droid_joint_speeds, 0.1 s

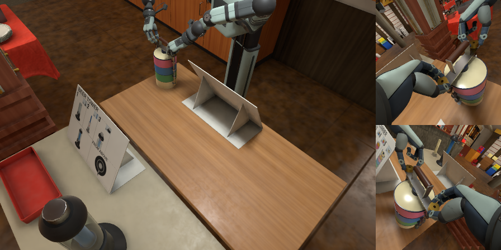R joints 129 27 48 98 16 -23 -37, 516 -18 251, -24 28 -93, 75 66 1, 17, tips 13 22 105, 21 51 106, 5 52 105, -8 34 49. L joints 148 42 33 125 24 2 -13, 482 129 250, -4 -39 -92, -99 13 -1, 15, tips 18 -24 104, 20 -52 105, 4 -50 104, -8 -34 49. Torso joints 699. Base. Camera 929 1106 979, -31 -55 -77, -89 46 2

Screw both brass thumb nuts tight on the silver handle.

[0.00, 0.00, 0.00, 0.00, 0.00, 0.00, 0.00, 0.97, -0.007, -0.071, 0.030, 0.011, 0.031, 0.017, 0.002, 0.026, 0.017, 0.000, 0.010, -0.010, 0.01, 0.00, -0.01, 0.01, 0.02, 0.00, 0.01, 1.00, 0.018, 0.054, 0.020, 0.006, -0.028, 0.007, 0.000, -0.016, 0.004, 0.000, 0.000, 0.000, 0.000, 0.000, 0.000, 0.00]
